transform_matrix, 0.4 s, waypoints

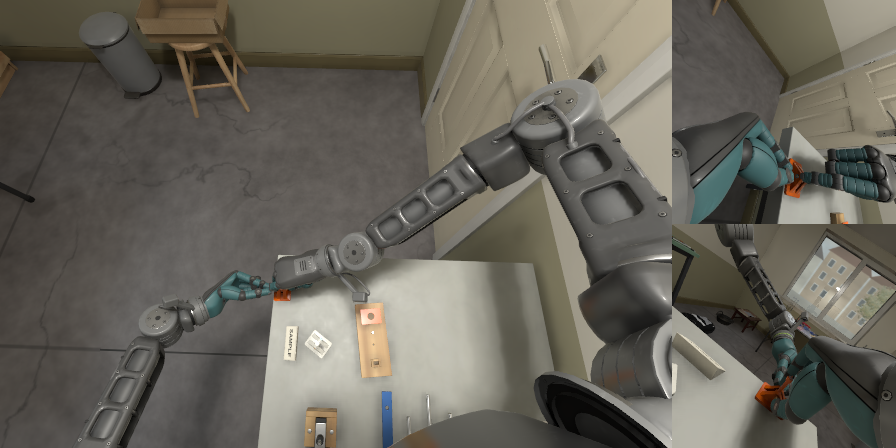R 371 14 28, 13 36 -93, 32 87 38, 10, tips 16 30 124, 16 65 125, 7 45 63, -10 43 56. L 394 53 9, -54 -84 -5, -73 44 53, 0, tips 14 -38 125, 17 -50 125, 6 -43 73, -10 -41 65. Base. Camera 208 -28 729, 31 -18 -93, -50 -87 0
right matrix: -0.937 0.325 0.125 0.371 0.348 0.868 0.355 0.014 0.007 0.377 -0.926 0.028; gripper: 0.010; thumb: 0.016 0.030 0.124; index: 0.016 0.065 0.125; middle: 0.007 0.045 0.063; ring: -0.010 0.043 0.056
left matrix: 0.420 -0.728 -0.542 0.394 -0.320 0.440 -0.839 0.053 0.849 0.525 -0.048 0.009; gripper: 0.000; thumb: 0.014 -0.038 0.125; index: 0.017 -0.050 0.125; middle: 0.006 -0.043 0.073; ring: -0.010 -0.041 0.065
base: 0.000 0.000 0.000

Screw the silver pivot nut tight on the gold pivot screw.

right matrix: -0.938 0.305 0.166 0.372 0.347 0.835 0.426 0.016 -0.009 0.458 -0.889 0.026; gripper: 0.003; thumb: 0.015 0.033 0.125; index: 0.016 0.060 0.125; middle: 0.007 0.044 0.074; ring: -0.010 0.040 0.066
left thumb: 0.014 -0.042 0.124; index: 0.017 -0.052 0.125
